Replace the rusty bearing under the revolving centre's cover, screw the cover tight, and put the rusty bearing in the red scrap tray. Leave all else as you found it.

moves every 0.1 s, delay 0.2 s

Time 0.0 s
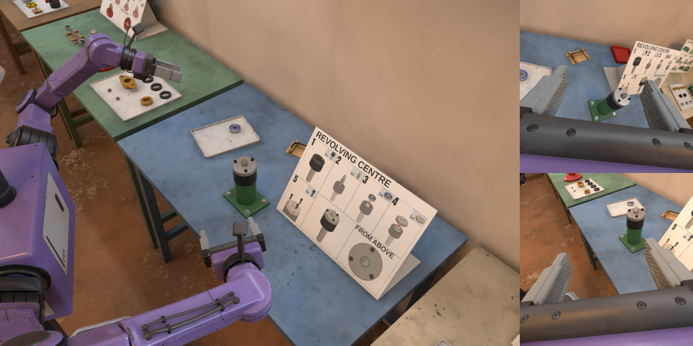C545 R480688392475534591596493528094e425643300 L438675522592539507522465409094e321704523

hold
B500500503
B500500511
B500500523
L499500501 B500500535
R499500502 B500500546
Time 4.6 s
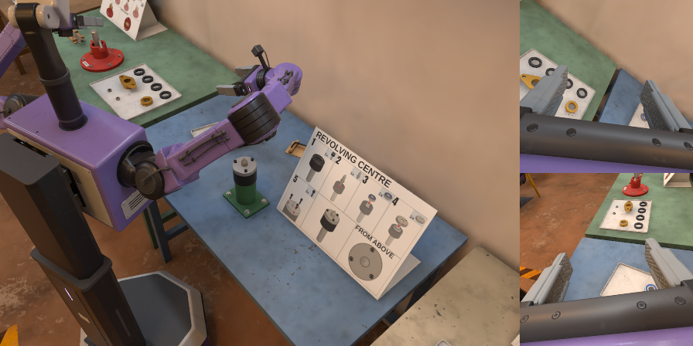C545 R474689533422534552553493584094e494643430 L357675604564539566577465446094e267704524

R501500499 B500500417
L501500500 B500500414
B500500413
B500500412
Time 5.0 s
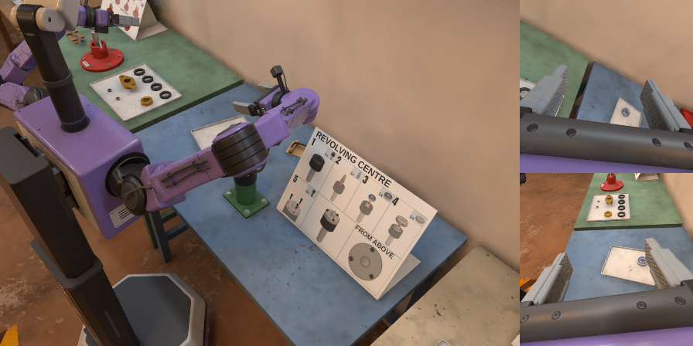C545 R490689509435534568570493571094e488643406 L391675604577539551564465431094e285704545

B500500413
B500500416
B500500422
B500500428
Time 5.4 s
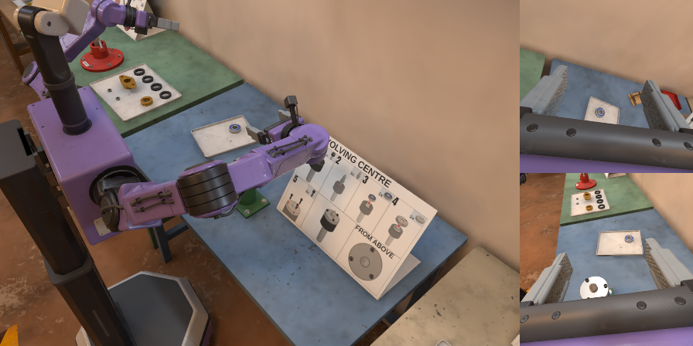C545 R501688480452534581585493552094e475643380 L427675596587539531545465418094e311704564

B500500435
B500500443
R500500501 B500500453
L499500501 B500500465
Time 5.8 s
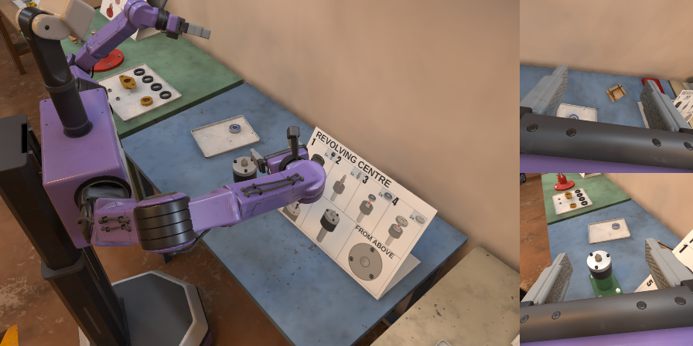C545 R504689455469534589593493535094e459643361 L455675583591539514529465411094e335703574

B500500476
R499499502 L498500501 B500500488
R499499502 L498500501
hold
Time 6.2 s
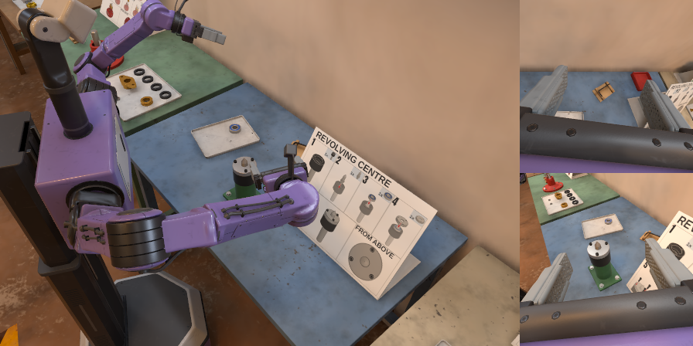C545 R505689443477534591596493526094e449643353 L467675575592539505520465409094e349704578

R500500501
hold
L500500500
hold
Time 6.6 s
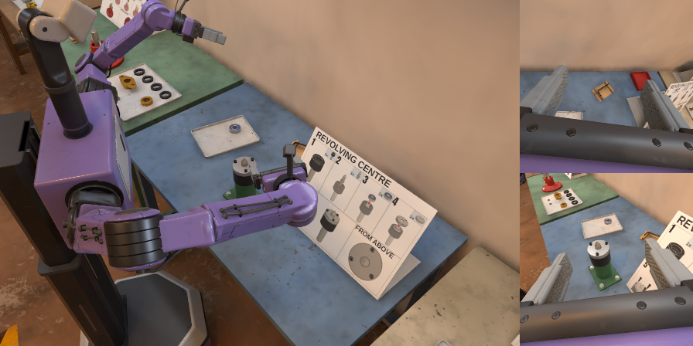C545 R504688443478534591596493526094e448643352 L467675575592539505520465409094e350704578

hold
R500501500 L500501500
R500507500e500507500 L500507500e500507500
R500515500e500516500 L500515500e500515500
R500523500e500524500 L500523500e500524500
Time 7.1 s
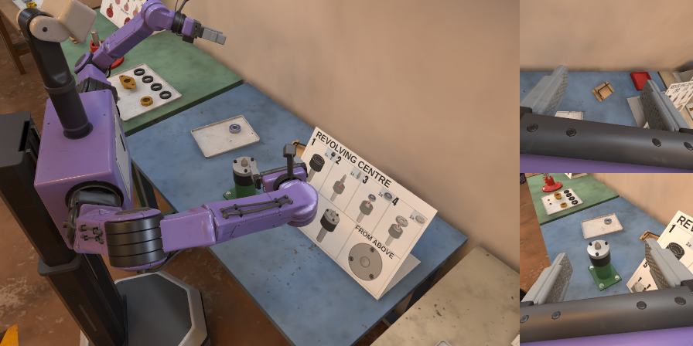C545 R505689443478534591596493526094e448643352 L467675575592539505520465409094e350704578

R500525500e499526500 L500525500e501526500
R500521500e500522500 L500522500e501522500
R500513500e500514500
hold
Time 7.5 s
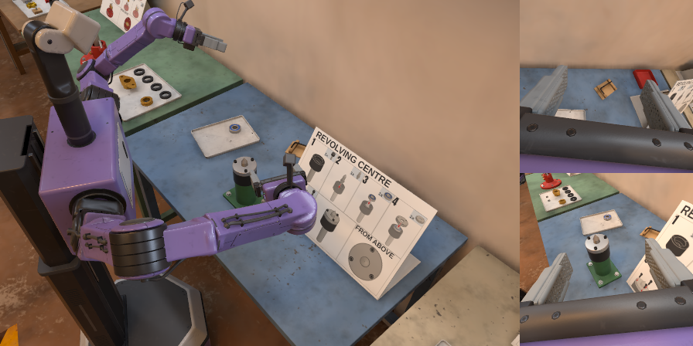C545 R505696443478534591596493526094e449650352 L467683575592539505520465409094e350711578

L500500499
hold
hold
hold
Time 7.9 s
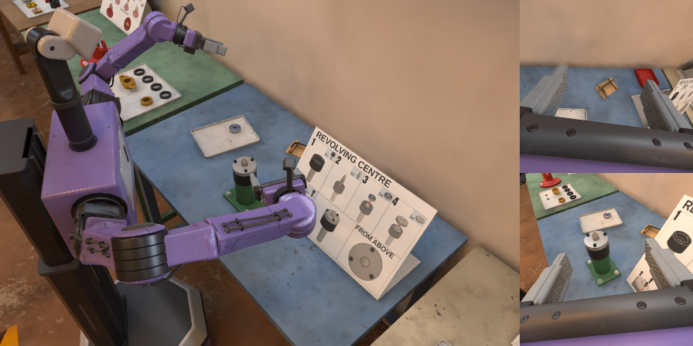C545 R505698444478534591596493526094e448653352 L467685575592539505520465409094e350714578

hold
R500499502
R500498507502502500500
R501497515504504500500
R502495523506506500500
R503493531507508500500e506505501
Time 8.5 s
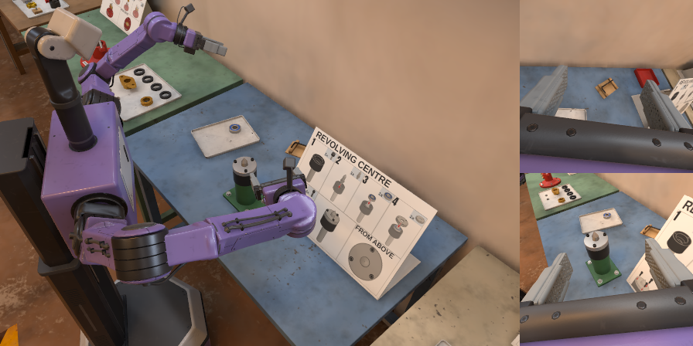C545 R505698444478533592596493526094e449653353 L467685575592539505520465409094e350714578

R504492538508511501500e507506501
R503493542508513502500e508508500
R502494544508515502500e509508501
R501497544506517503500e509509501
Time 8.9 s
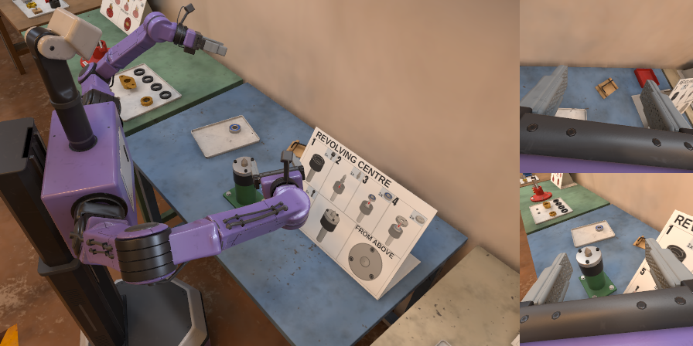C545 R506696454486526596598492517094e450655353 L467685575592539505520465409094e350714578

R498501542503519504500e510510501
R495506538500519505500e510511500
R490511532496519506500e510512500
R485517525492517506500
